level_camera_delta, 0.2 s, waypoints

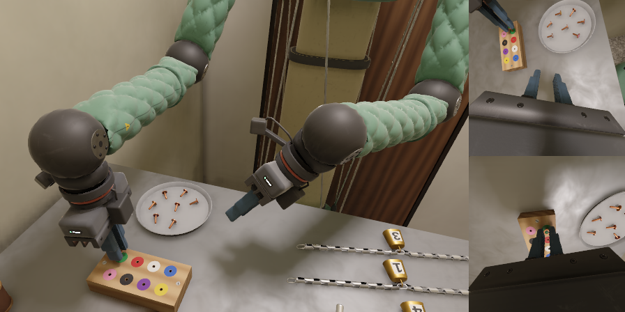R -171 424 326, 12 99 1, 12 -2 99, 11. L 29 382 382, -60 80 3, 54 37 76, 27. Camera 479, 3 57 82, 100 -5 0

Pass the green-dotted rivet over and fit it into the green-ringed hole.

R501501501500500506489 L500500500
